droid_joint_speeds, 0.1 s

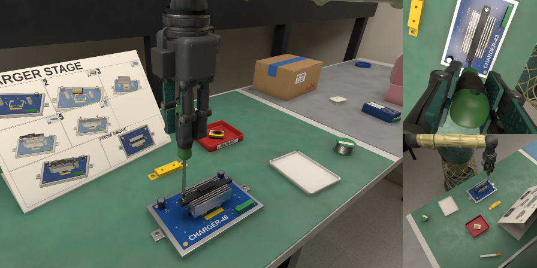R joints 134 20 70 88 -49 -90 -44, 696 39 235, 1 1 -100, -97 -26 -1, 31. Torso joints 470. Base. Camera 341 163 440, 79 -34 -51, -38 -92 3

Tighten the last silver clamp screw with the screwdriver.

[0.28, -0.14, -0.41, -0.03, 0.34, 0.22, 1.87, 0.80, -0.010, 0.000, 0.000, 0.00]
